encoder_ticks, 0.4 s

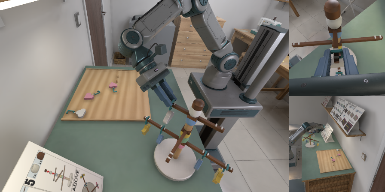R joints -3 43 39 79 26 80 69, 454 379 292, -60 51 -61, 64 76 1, 22. Torso joints 543. Base. Camera 587 721 597, -10 -76 -64, -99 6 8
2013,2535,2491,2949,2339,2957,2832,22,543,0,0,2048

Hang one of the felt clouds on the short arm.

2015,2537,2489,2960,2339,2948,2824,0,543,0,0,2048
